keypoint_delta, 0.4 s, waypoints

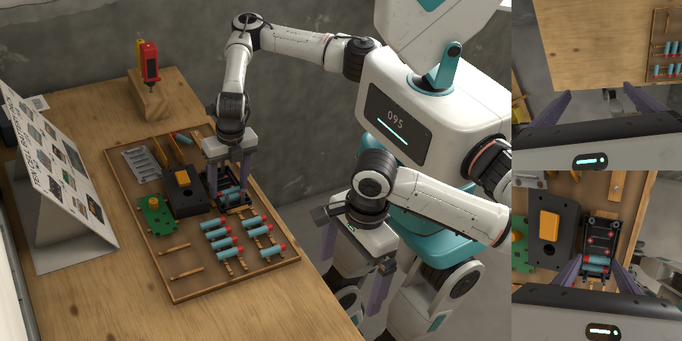R -19 1115 1162, -1 100 -1, 90 1 44, 72. L 208 893 703, 0 100 0, -50 0 86, 128. Base. Camera 1154, 3 67 74, 100 -5 0

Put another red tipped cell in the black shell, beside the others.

R495461462 L500500500 B500500500
